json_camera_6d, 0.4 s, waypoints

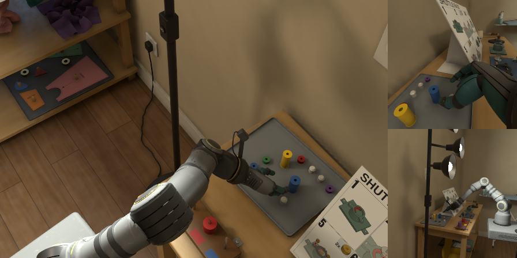R 209 128 1276, 61 3 80, 58 68 -46, 26, tips 13 13 104, 12 66 105, 6 37 62. Base. Camera 1214, 0 -56 -83
{"arm": {"position": [0.209, 0.128, 1.276], "rotation": [0.550, -0.736, -0.395, 0.575, 0.677, -0.460], "gripper": 0.026, "thumb": [0.013, 0.013, 0.104], "index": [0.012, 0.066, 0.105], "middle": [0.006, 0.037, 0.062]}, "base": [0.000, 0.000, 0.000]}

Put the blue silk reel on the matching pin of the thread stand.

{"arm": {"position": [0.255, 0.135, 1.318], "rotation": [0.549, -0.735, -0.397, 0.574, 0.677, -0.460], "gripper": 0.025, "thumb": [0.013, 0.014, 0.105], "index": [0.012, 0.064, 0.105], "middle": [0.006, 0.037, 0.062]}, "base": [0.000, 0.000, 0.000]}
